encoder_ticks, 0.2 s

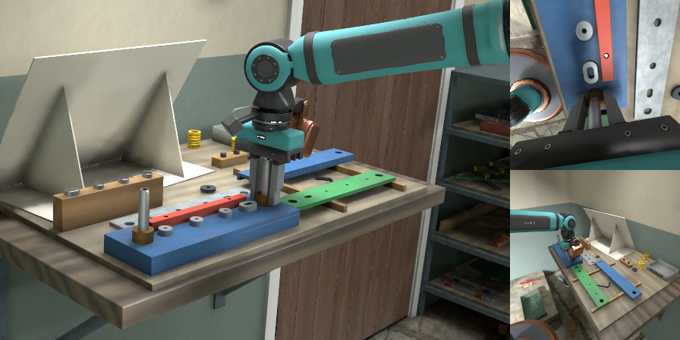R joints -44 -8 113 0 74 104, 426 350 59, 0 0 -100, 87 50 0, 29. Base. Camera -734 896 493, 87 -39 -29, -39 -92 7
1551,1958,3337,2051,2896,3229,29,0,0,2048

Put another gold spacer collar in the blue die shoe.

1551,1959,3338,2051,2893,3229,39,0,0,2048
